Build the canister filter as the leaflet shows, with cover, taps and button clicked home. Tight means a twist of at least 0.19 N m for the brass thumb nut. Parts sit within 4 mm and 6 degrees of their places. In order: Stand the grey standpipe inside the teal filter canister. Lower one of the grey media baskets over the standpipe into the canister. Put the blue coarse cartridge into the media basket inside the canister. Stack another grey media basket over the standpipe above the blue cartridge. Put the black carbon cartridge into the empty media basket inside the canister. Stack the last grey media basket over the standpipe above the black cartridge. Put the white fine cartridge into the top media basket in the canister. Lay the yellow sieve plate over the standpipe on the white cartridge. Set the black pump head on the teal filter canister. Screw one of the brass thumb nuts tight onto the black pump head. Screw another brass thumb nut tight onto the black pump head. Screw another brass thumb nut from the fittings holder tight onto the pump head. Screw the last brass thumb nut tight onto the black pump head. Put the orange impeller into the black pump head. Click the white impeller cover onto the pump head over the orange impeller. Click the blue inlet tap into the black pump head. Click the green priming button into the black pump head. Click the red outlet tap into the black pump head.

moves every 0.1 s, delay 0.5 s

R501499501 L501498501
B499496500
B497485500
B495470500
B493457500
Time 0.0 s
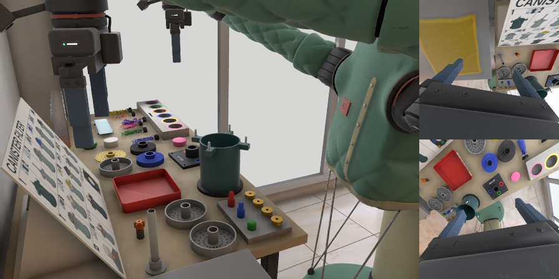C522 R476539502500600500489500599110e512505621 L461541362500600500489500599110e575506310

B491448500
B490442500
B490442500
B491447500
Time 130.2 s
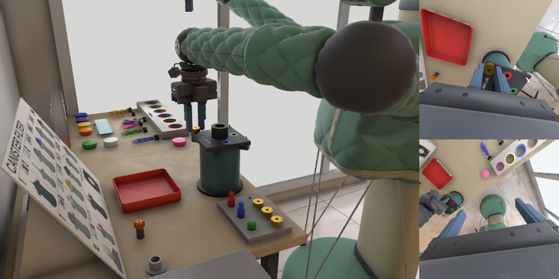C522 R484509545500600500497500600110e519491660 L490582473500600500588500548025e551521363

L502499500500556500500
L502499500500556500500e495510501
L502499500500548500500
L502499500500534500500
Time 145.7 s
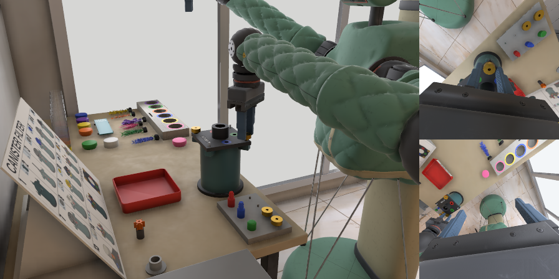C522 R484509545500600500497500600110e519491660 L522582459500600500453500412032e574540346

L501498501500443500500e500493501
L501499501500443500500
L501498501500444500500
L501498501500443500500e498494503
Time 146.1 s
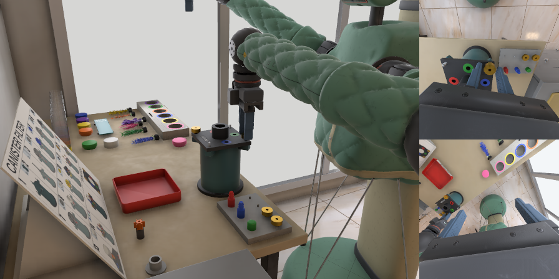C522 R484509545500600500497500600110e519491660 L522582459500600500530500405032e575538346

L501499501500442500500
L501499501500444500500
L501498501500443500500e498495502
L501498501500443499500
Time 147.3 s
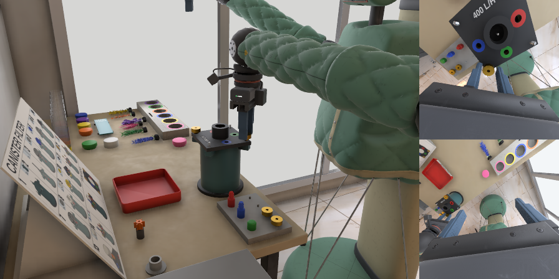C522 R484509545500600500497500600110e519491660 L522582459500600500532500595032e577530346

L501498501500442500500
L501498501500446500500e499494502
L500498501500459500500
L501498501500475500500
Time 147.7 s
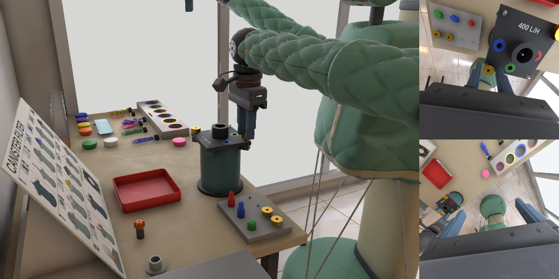C522 R484509545500600500497500600110e519491660 L522582459500600500452500588032e578528347

L501499501500487500500
hold
hold
hold
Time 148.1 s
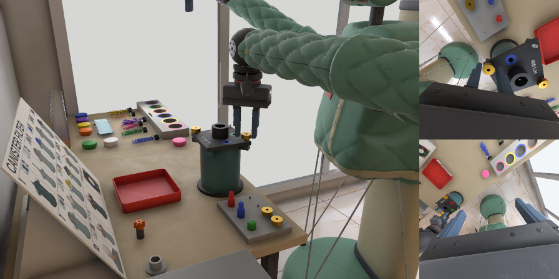C522 R484509545500600500497500600110e519491660 L522582459500600500406500533032e579525347

L501498501500508501490
L501498501500518501500
L501499501500534500500e495503502
L500499501500548500500
L499498502500556500500
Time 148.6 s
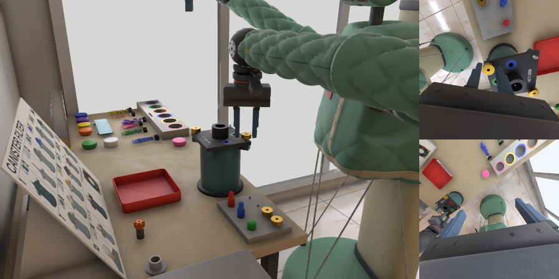C522 R484509545500600500497500600110e519491660 L522582459500600500400500510032e579524347

L500499501500558500496e494506502
L500499501500557501500
L500498502500557501500
L500498502500557501500e494508501
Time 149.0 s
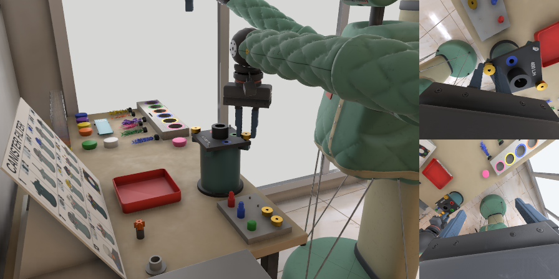C522 R484509545500600500497500600110e519491660 L522582459500600500407500536025e579525347

L500499502500558500500
L500499502500558501500e495507501
L500499502500558501500
L499498502500557500500e495506500
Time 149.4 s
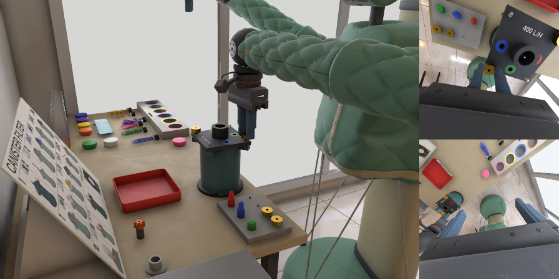C522 R484509545500600500497500600110e519491660 L522582459500600500463500593025e578528346

L499498502500557500500
L500499502500558501500e497505500
L500499501501558501500
L500499501500557500500
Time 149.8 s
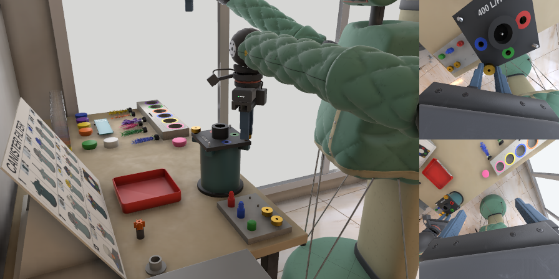C522 R484509545500600500497500600110e519491661 L522582459500600500544500590025e577531346

L500499502500558500500e495507500
L500499502500556501500
L500499502500557501500
L500498502500558501500e496506501
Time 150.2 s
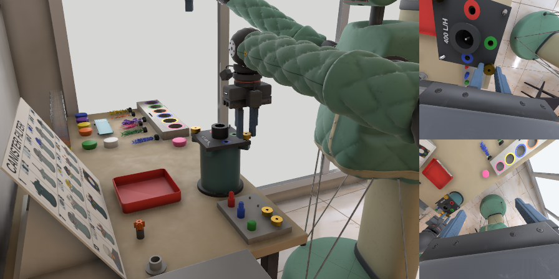C522 R484509545500600500497500600110e519491661 L522582459500600500596500527025e576533346

L500498502500557500500
L500499502500558500500
L500499502501556500500e497507500
L500499501501556501500
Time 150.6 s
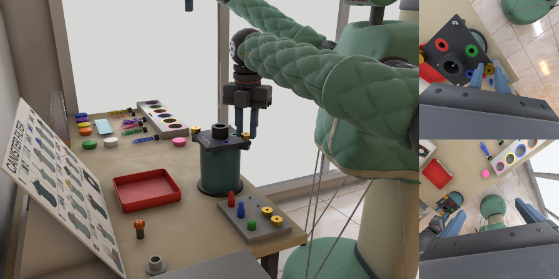C522 R484509545500600500497500600110e519491660 L522582459500600500585500447025e575536346

L499498502501556501500
L500498501500542500500e496505501
L500499501500524500510
L500499502500505501507
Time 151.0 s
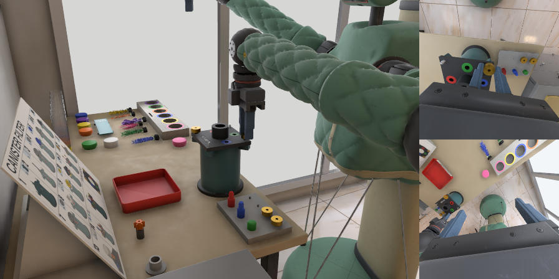C522 R484509545500600500497500600110e519491661 L522582459500600499517499401025e574538346

L500498502500488501500
L500498501500467500500
L501498501500451500500e500495500
L501499501500445500500
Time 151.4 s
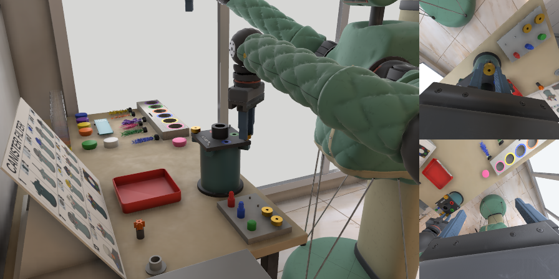C522 R484509545500600500497500600110e519491661 L522582459500600500446500416025e574540346

L501498501500444500500
L501499501500444500500e499494502
L501499501500444500500
L501498501500443500500
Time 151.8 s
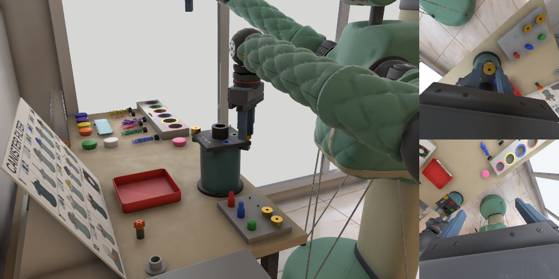C522 R484509545500600500497500600110e519491661 L522582459500600500460500408032e574540346

L501498501500443500500e499496501
L501499501500443500500
L501498501500443500500e498494503
L501499501500444500500
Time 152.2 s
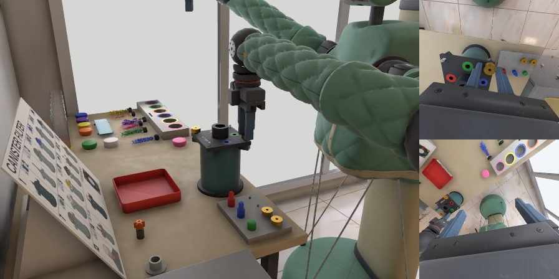C522 R484509545500600500497500600110e519491660 L522582459500600500540500408032e575537346

L501498501500442500500e498494503
L501498501500443500500
L501498501500443500500e498494503
L501499501500443500500
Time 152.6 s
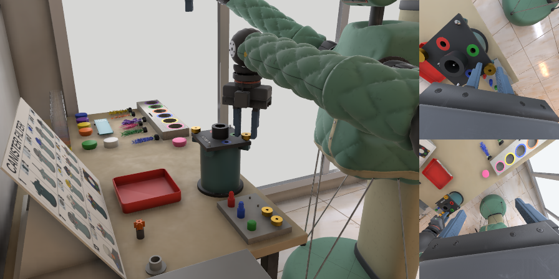C522 R484509545500600500497500600110e519491660 L522582459500600500591500459032e576535346

L501498501500443500500e499493502
L501499501500443500500
L501498502500443500500
L501499502500444500500e498495501
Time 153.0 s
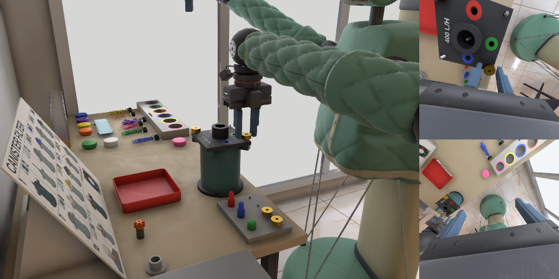C522 R484509545500600500497500600110e519491660 L522582459500600500592500539032e577533346

L501498501500443500500
L501498501500444500500e499493502
L501499501500443500500
L500498501500442500500
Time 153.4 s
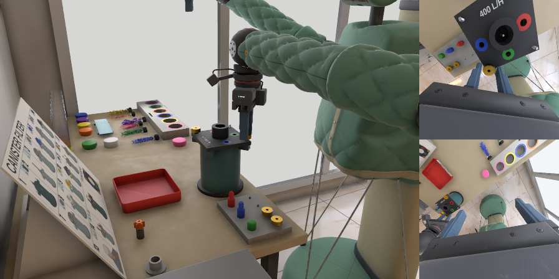C522 R484509545500600500497500600110e519491660 L522582459500600500522500598032e577530346

L501498501500446500500e499494502
L501498501500459500500
L501499501500475501500
L501499501500487501500
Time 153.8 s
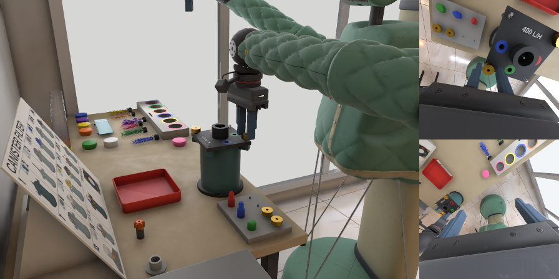C522 R484509545500600500497500600110e519491660 L522582459500600500443500582032e578527347

hold
hold
L500498501500508500490
L500498501500518500500
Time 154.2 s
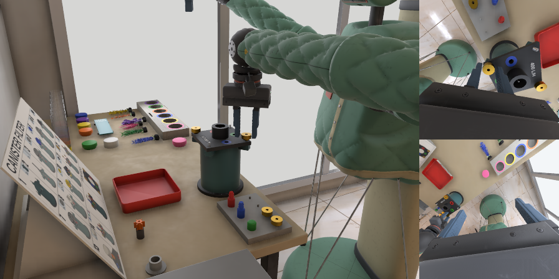C522 R484509545500600500497500600110e519491660 L522582459500600500402500522032e579524347

L501499501500534500500e496503501
L501499501500548500500
L500499501500556500500
L500498502500557500500e494507501
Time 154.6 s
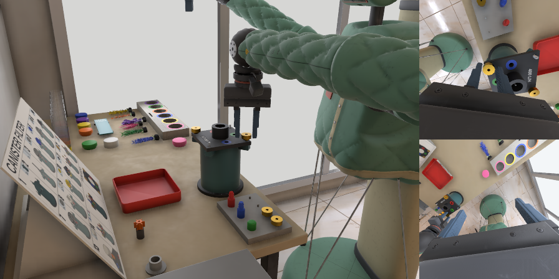C522 R484509545500600500497500600110e519491660 L522582459500600500401500510032e579525347

L500498502500557501496
L500498502500558501500e495506501
L500499502500558501500
L500499502500558500500e495506500
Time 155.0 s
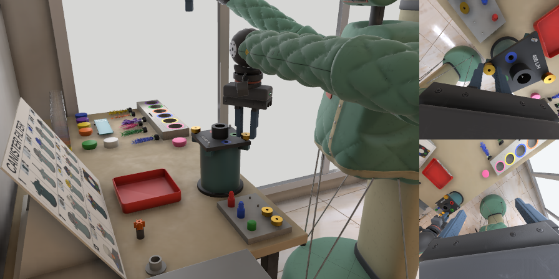C522 R484509545500600500497500600110e519491660 L522582459500600500411500545025e579526347

L500499501500557500500
L499498502500556501500
L499498502500558501500e495506501
L500499502500558500500
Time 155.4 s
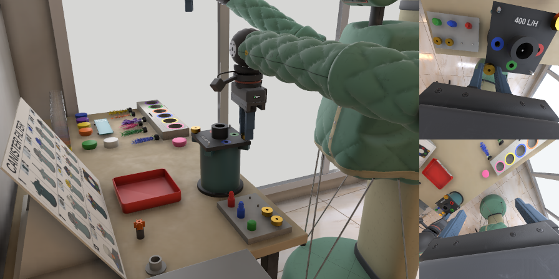C522 R484509545500600500497500600110e519491660 L522582459500600500483500598025e578529346

L500499502500557500500
L500499502500558501500e496507500
L500499501500557501500
L500499502500557501500
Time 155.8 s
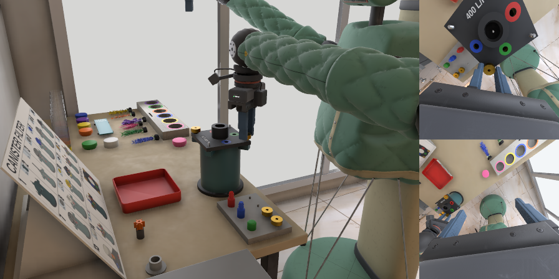C522 R484509545500600500497500600110e519491661 L522582459500600500561500579025e577532346

L500498502500557500500e496506500
L500498502500557500500
L500498502500557500500
L500498501501556500500e497508500
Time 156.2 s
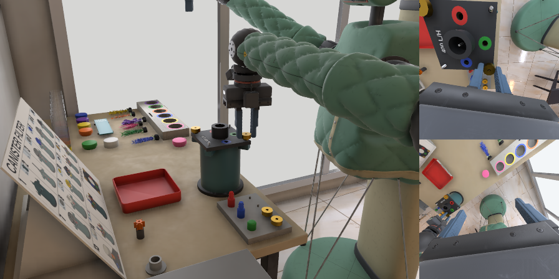C522 R484509545500600500497500600110e519491661 L522582459500600500600500507025e576534346

L500498501501557501500
L500498501500557501500e497506500
L500498502500557501500
L500498502500554500500e496505500
